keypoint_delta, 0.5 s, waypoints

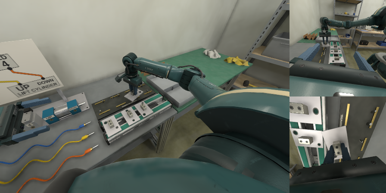R -70 426 493, 1 100 0, -79 1 61, 21. L -337 278 210, 88 7 47, 46 14 -88, 110. Base. Camera 1393, 0 69 73, 100 0 0

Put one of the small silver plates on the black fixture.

R426502508497500535500500465 L500500500
